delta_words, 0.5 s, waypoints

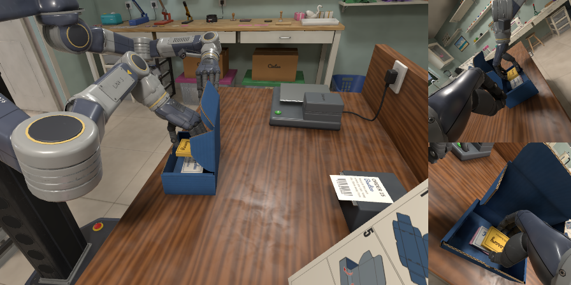R -86 367 568, 0 100 0, 100 0 -8, 45, tips 15 15 124, 21 75 125, 4 75 125, -13 75 121, -28 71 109. L -49 315 750, -4 88 -47, 7 47 88, 0, tips 14 -39 124, 21 -48 125, 4 -49 125, -13 -51 122, -28 -90 109. Base. Camera 448, -2 54 84, 100 4 0

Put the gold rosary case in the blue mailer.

R right 10 down 41 near 2 tipaway 0 close 15t500521496i500489498m500493498r500498500l500500500 L near 1 tipaway 0 open 1t501497499i500498500m499500500r500500500l500500500 B500500500
